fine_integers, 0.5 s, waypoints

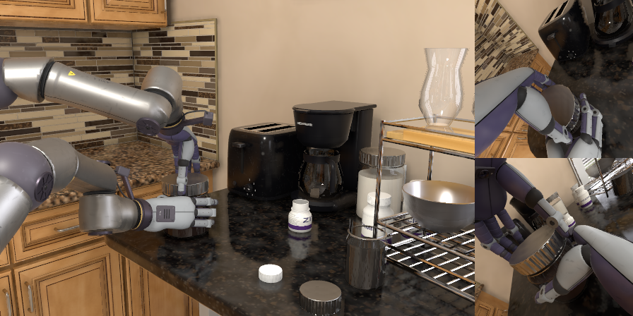R 568 347 56, 48 81 -33, 86 -50 1, 106, tips 16 -11 135, 29 120 134, 6 112 139, -17 112 135. L 572 339 122, 2 0 -100, -51 -86 -1, 106, tips 17 9 136, 28 -115 137, 5 -112 137, -17 -110 134. Camera 253 -624 413, 41 88 -23, 91 -42 0
56824,34710,5629,-18896,-10975,-13466,10560,1630,-1112,13541,2899,12010,13398,550,11197,13854,-1729,11233,13456,57180,33928,12173,-30256,8260,-249,10552,1658,861,13636,2838,-11471,13715,550,-11212,13737,-1708,-10978,13377

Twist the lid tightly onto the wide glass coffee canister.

56843,34758,5444,-18896,-10950,-13407,9526,1581,1342,13927,3193,10653,13814,450,10092,13959,-1929,10527,13558,57172,33904,12062,-29928,9333,-165,8637,1732,-2635,14001,2721,-9410,14186,550,-10017,13885,-1723,-10701,13380
